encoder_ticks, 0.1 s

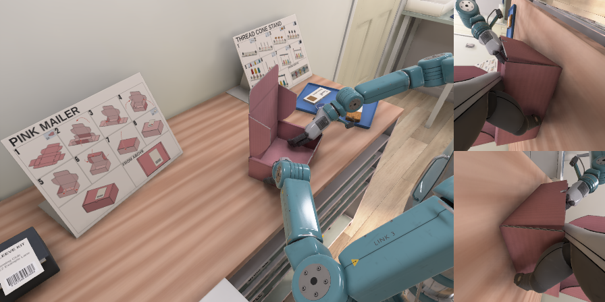R joints 61 39 -84 91 66 -20 -63, 545 -85 22, 68 11 -72, -15 99 0, 31, tips 15 23 124, 21 70 125, 4 69 125. L joints 34 43 -53 107 38 -38 -38, 501 135 24, 60 6 -80, -16 99 -5, 4, tips 15 -36 124, 21 -54 125, 4 -54 125. Torso joints 327. Base. Camera 157 703 698, 51 -56 -65, -74 -67 0
2737,2494,1095,3086,2799,1825,1331,31,15,23,124,21,70,125,4,69,125,2435,2533,1441,3270,2486,1614,1611,4,15,-36,124,21,-54,125,4,-54,125,327,0,0,2048

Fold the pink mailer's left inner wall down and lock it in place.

2727,2492,1087,3071,2799,1852,1311,32,15,23,124,21,70,125,4,69,125,2390,2502,1462,3280,2350,1596,1650,0,19,-56,116,20,-42,120,4,-46,121,326,0,0,2048
